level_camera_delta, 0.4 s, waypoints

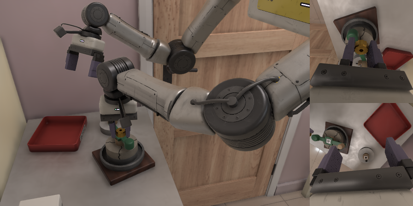R -230 326 762, -26 88 -39, -83 0 55, 94. L -96 435 589, 0 100 0, -100 0 -9, 28. Base. Camera 611, 0 51 86, 100 0 0

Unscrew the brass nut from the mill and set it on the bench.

R500500500 L514536421500532499494 B500500500
